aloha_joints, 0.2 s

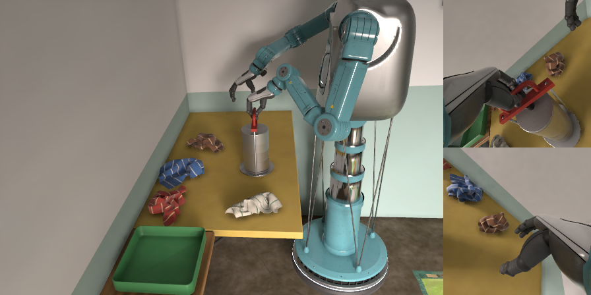R joints 57 35 -79 106 25 -76 74, 477 -124 223, 0 0 -100, 100 1 0, 78, tips 15 0 124, 24 93 125, 6 93 125. L joints 11 19 -42 129 -13 -93 50, 387 117 242, 13 -2 -99, -99 -11 -13, 0, tips 16 -52 120, 25 -53 125, 5 -41 119. Torso joints 468. Base. Camera 175 1464 865, 23 -84 -48, -97 -22 -8
[0.193, 0.339, -0.733, 2.248, -0.223, -1.617, 0.872, 0.00, 0.016, -0.052, 0.120, 0.025, -0.053, 0.125, 0.005, -0.041, 0.119, 0.989, 0.611, -1.379, 1.859, 0.431, -1.327, 1.286, 0.81, 0.015, 0.000, 0.124, 0.024, 0.093, 0.125, 0.006, 0.093, 0.125, 0.468, 0.000, 0.000, 0.000]

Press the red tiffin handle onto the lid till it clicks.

[0.193, 0.350, -0.744, 2.236, -0.223, -1.602, 0.889, 0.00, 0.019, -0.070, 0.110, 0.020, -0.039, 0.118, 0.005, -0.036, 0.117, 0.989, 0.611, -1.379, 1.858, 0.431, -1.326, 1.286, 0.82, 0.015, 0.000, 0.124, 0.024, 0.094, 0.125, 0.006, 0.094, 0.125, 0.468, 0.000, 0.000, 0.000]
